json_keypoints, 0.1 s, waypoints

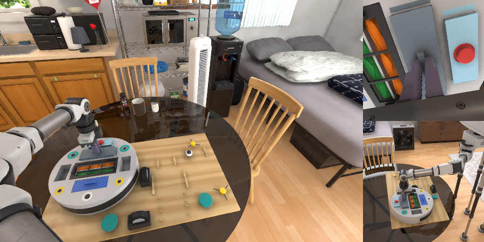R 854 121 109, 1 0 -100, 98 -20 1, 7. Base. Camera 246 -33 656, 74 -30 -61, -37 -93 0
{"arm": {"points": [852.8, 120.8, 229.0, 840.8, 123.6, 108.9, 866.9, 118.3, 109.2]}, "base": [0.0, 0.0, 0.000]}

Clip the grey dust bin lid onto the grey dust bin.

{"arm": {"points": [853.9, 120.7, 205.1, 844.1, 123.0, 85.1, 863.7, 119.0, 85.1]}, "base": [0.0, -0.1, -0.001]}
